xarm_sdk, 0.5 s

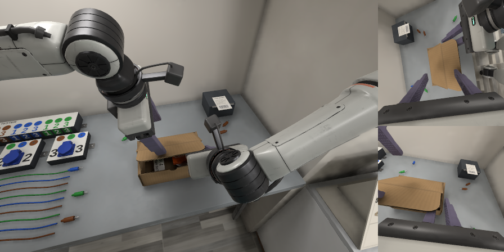R 456 -46 123, 69 14 -71, 21 -98 1, 22. L 443 73 217, 29 -13 -95, -95 -19 -26, 85. Base. Camera 151 -1 546, 69 -1 -72, -2 -100 0
right.set_servo_cartesian([455.8, -46.0, 123.1, 179.0, -44.8, 12.9])
right.set_gripper_position(146)
left.set_servo_cartesian([442.8, 73.3, 217.2, -164.7, -10.5, -81.4])
left.set_gripper_position(563)
base.move(0.0, 0.0, 0.0)

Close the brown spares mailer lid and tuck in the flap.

right.set_servo_cartesian([504.1, -81.6, 140.4, 187.8, -30.9, 12.2])
left.set_servo_cartesian([442.6, 73.3, 217.0, -164.6, -10.5, -81.4])
left.set_gripper_position(564)
base.move(0.2, 0.1, 0.0)
